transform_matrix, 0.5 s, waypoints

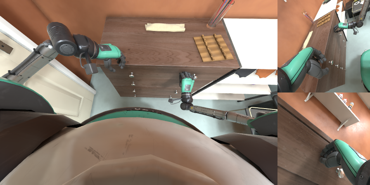R 451 -253 62, 89 6 -46, 46 3 89, 3, tips 15 38 124, 21 56 125, 4 56 125, -12 57 122, -27 59 109. L 336 135 269, 0 0 -100, -65 76 0, 25, tips 15 -27 124, 21 -67 125, 4 -66 125, -13 -67 122, -28 -69 109. Base. Head 6 66. Camera 91 6 643, 33 4 -94, 10 -100 -1
right matrix: -0.064 0.455 0.888 0.451 0.998 0.030 0.056 -0.253 -0.001 0.890 -0.456 0.062; gripper: 0.003; thumb: 0.015 0.038 0.124; index: 0.021 0.056 0.125; middle: 0.004 0.056 0.125; ring: -0.012 0.057 0.122; little: -0.027 0.059 0.109
left matrix: -0.760 -0.650 0.001 0.336 -0.650 0.760 0.000 0.135 0.000 -0.001 -1.000 0.269; gripper: 0.025; thumb: 0.015 -0.027 0.124; index: 0.021 -0.067 0.125; middle: 0.004 -0.066 0.125; ring: -0.013 -0.067 0.122; little: -0.028 -0.069 0.109
base: 0.000 0.000 0.000
head: 0.099 1.149

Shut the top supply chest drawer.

right matrix: -0.058 0.452 0.890 0.471 0.998 0.027 0.051 -0.255 -0.001 0.891 -0.453 0.064; gripper: 0.013; index: 0.022 0.072 0.128; middle: 0.004 0.060 0.127; little: -0.027 0.060 0.109
left matrix: -0.760 -0.650 -0.001 0.337 -0.650 0.760 0.000 0.135 0.001 0.001 -1.000 0.268; thumb: 0.015 -0.026 0.124; little: -0.027 -0.069 0.109
